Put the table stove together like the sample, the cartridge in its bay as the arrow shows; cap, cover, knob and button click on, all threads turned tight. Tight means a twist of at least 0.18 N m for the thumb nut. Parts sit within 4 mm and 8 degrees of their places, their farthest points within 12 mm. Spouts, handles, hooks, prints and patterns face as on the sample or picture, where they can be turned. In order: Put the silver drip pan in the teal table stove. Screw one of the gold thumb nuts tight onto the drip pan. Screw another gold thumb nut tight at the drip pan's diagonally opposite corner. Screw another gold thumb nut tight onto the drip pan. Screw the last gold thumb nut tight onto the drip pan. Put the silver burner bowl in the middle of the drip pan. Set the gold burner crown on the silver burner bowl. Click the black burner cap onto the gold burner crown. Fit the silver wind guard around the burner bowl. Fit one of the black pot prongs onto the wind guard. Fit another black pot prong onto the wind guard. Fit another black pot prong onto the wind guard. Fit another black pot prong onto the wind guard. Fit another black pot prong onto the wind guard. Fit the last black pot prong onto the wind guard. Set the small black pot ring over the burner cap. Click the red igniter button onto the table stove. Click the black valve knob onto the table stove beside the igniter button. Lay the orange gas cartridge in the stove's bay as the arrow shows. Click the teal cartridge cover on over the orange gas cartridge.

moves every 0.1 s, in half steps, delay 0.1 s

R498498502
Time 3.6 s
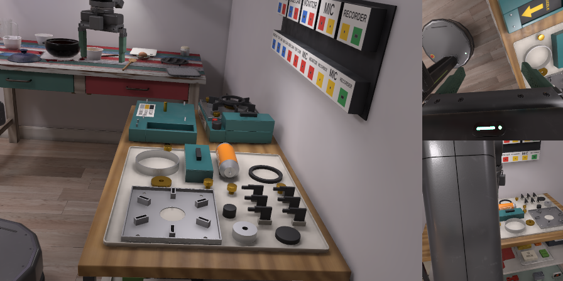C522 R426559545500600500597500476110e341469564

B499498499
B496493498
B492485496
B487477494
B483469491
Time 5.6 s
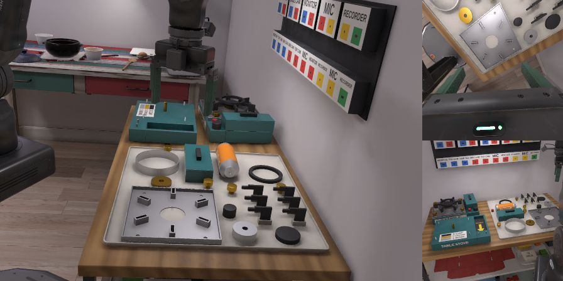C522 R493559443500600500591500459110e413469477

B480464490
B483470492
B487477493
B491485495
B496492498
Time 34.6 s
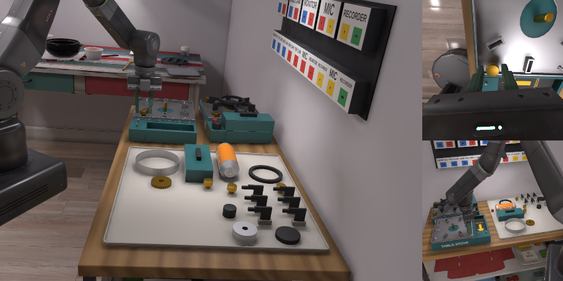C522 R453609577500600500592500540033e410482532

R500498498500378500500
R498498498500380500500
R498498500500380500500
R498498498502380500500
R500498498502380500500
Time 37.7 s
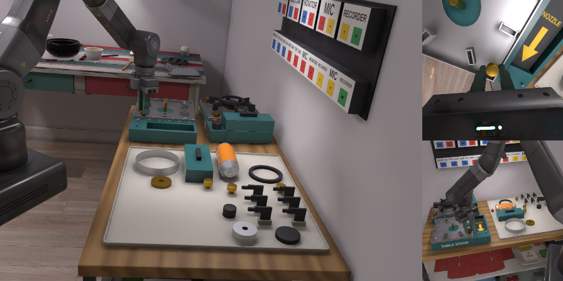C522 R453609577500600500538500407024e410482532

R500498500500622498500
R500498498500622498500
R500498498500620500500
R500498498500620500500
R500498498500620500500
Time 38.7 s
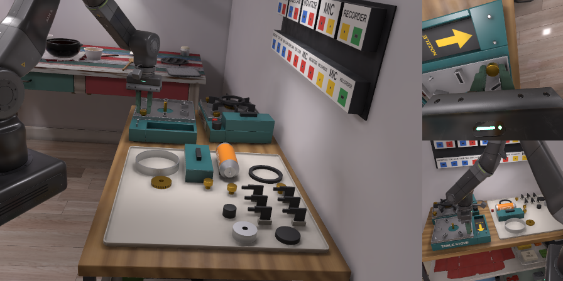C522 R453609577500600500402500522024e410482532

hold
hold
hold
hold
hold
R498498500500450500500
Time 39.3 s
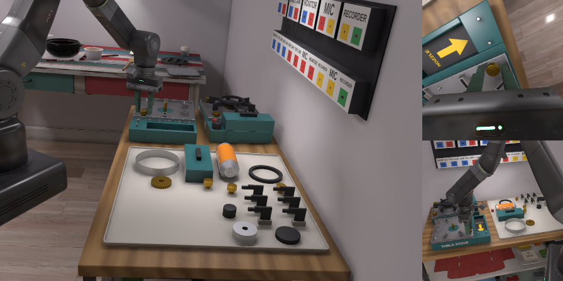C522 R453609577500600500404500527033e410482532

R498498500500400500500
R498500498500380500500
R498500498500380500500
R498498498500380500500
R500498500500380500500
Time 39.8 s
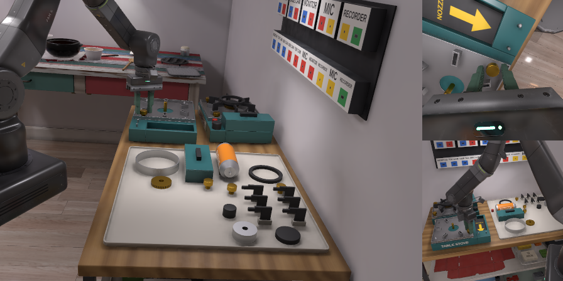C522 R453609577500600500427500431033e410482532

R500498498500380500500
R500498498500380500500
R498498498500378500500
R498500500500378500500
R498500500500380500500
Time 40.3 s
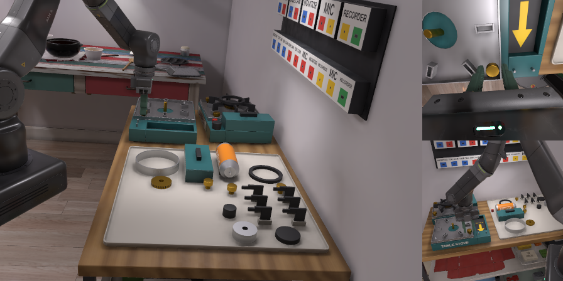C522 R453609577500600500531500405033e410482532

R500498498500380500500
R500498498500380500500
R498498498500380500500
R498498500500380500500
R498498500500380500500
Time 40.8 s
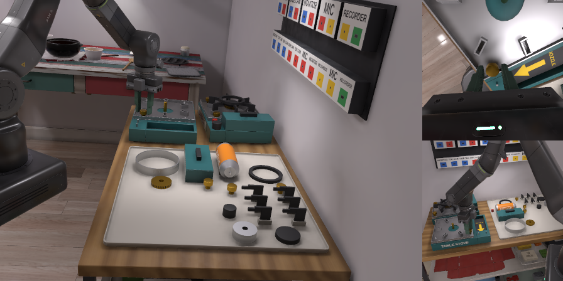C522 R453609577500600500599500486033e410482532

R500500498500380500500
R500500498500378500500
R498498498500378500500
R498498498500380500500
R498498498500380500500
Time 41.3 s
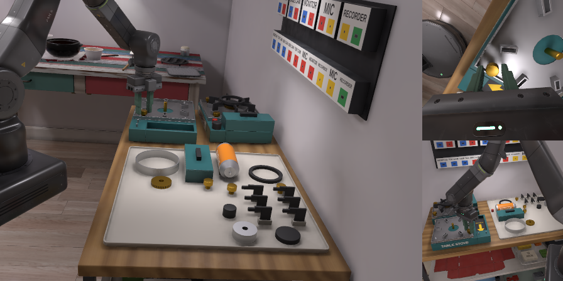C522 R453609577500600500556500583033e410482532

R500498500500380500500
R500498500500380500500
R498500498500380500500
R498500498502380500500
R498498500502388500467
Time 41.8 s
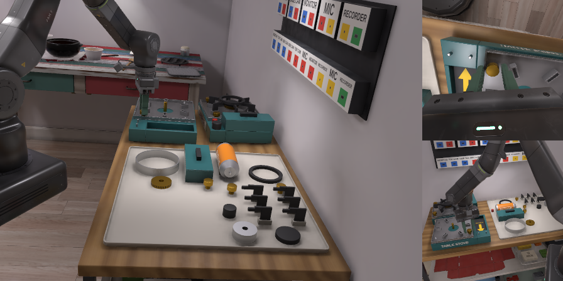C522 R453609577500600500450500586033e410482532

R500498498500428500500
hold
R500498498500496500500
R498498500
hold
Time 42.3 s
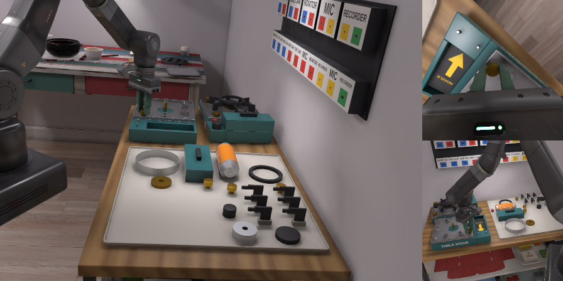C522 R453609577500600500425500566024e410482532

R500498498500508500500
R500498498500550500500
R500498498500594500500
R498498498500616498500
R498498500500620498500
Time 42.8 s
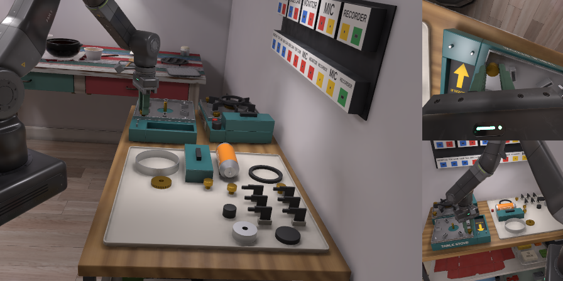C522 R453609577500600500474500596024e410482532

R498498500500622500500
R500498500500622500500
R500498498500620500500
R500498500500620500500
R500498500500620500500
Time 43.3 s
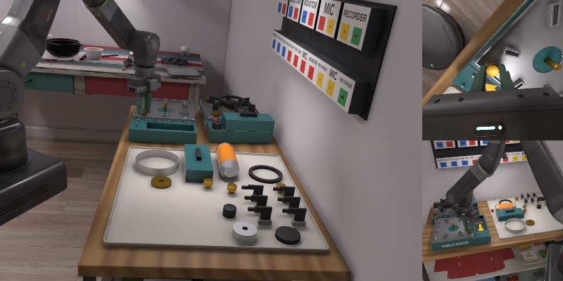C522 R453609577500600500575500566024e410482532

R500498500500620500500
R500498500500620500500
R500498500500622500500
R500498500500622500500
R500498500500620500500
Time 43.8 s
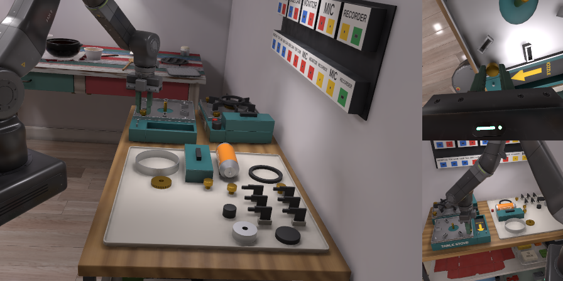C522 R453609577500600500592500460024e410482532

R500498500500620500500
R500498500500620498500
R500498500500622498500
R500498500500622498500
R500498500500620500500
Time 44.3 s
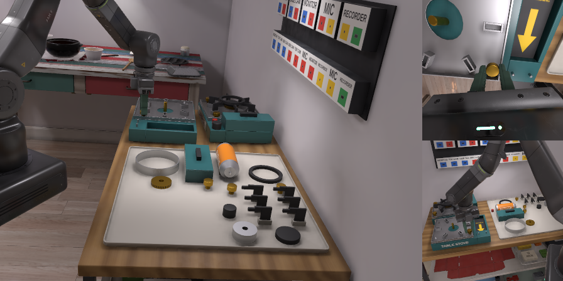C522 R453609577500600500504500400024e410482532

R500498498500620500500
R500498498500620498500
R500498498500620498500
R500498498500620500500
R500498498500622500500
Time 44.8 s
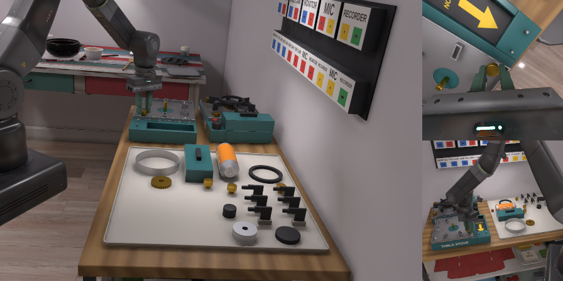C522 R453609577500600500412500452024e410482532

R500498498500622500500
R500498498500612500510
R500498498500570500509
R500498498500526500500
hold
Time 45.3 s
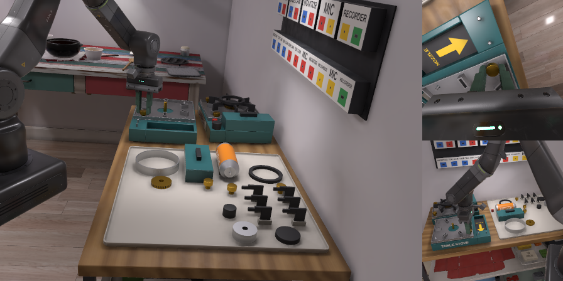C522 R453609577500600500404500527033e410482532

hold
R498498500
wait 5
R498500498500450500500
R498500498500400500500
R498498498500382500500
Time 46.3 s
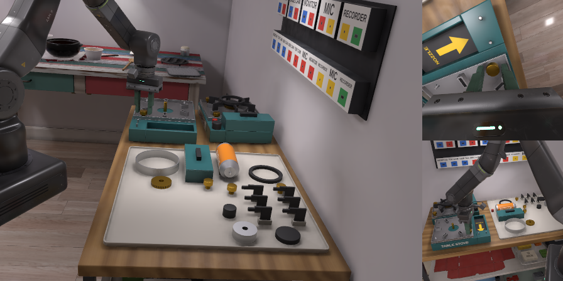C522 R453609577500600500400500502033e410482532

R500498500500380500500
R500498500500380500500
R498500498500380500500
R498498498500380500500
R498498498500378500500
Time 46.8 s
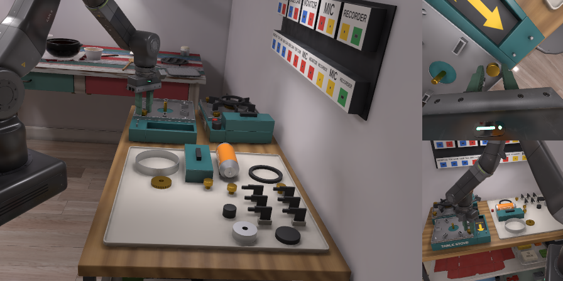C522 R453609577500600500454500411033e410482532

R500498500500378500500
R500498498500380500500
R500498498500380500500
R498500498500380500500
R498500500500380500500
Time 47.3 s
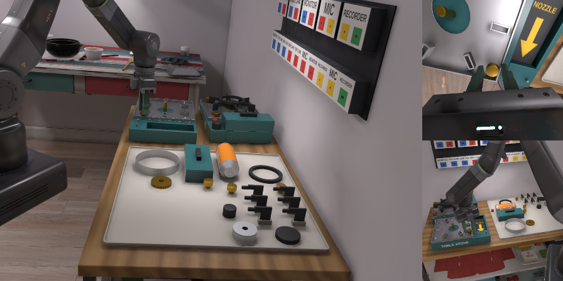C522 R453609577500600500560500420033e410482532

R498498498500380500500
R498498498500378500500
R498498498500388500467
R500500500500430500500
R500498500500474500500
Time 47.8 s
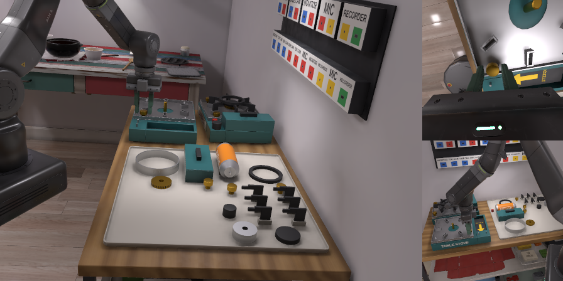C522 R453609577500600500599500513033e410482532

hold
R500498498
hold
R500498498500508500500
R500498498500544500500
R500498498500582500500
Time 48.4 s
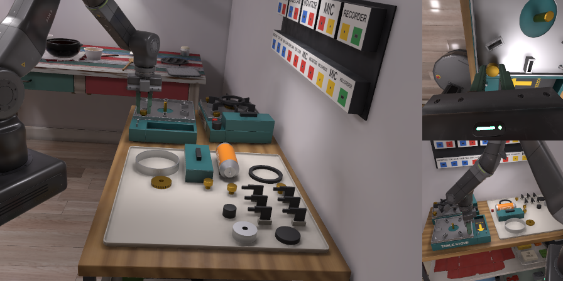C522 R453609577500600500599500512024e410482532

R500498498500600500500
R500498498500602500500
R498498498500604500500
R498498498500604500500
R498498498500604500500
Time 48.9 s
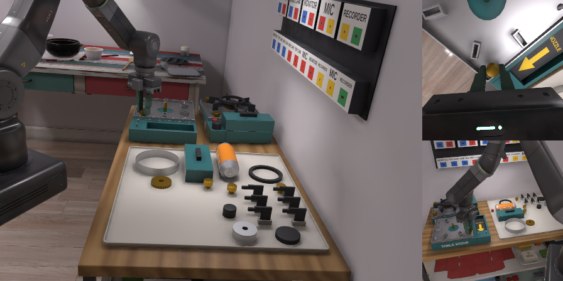C522 R453609577500600500569500428024e410482532

R498498498500604500500
R498498498500604500500
R498498498500604500500
R498498498500604500500
R498498500500604500500
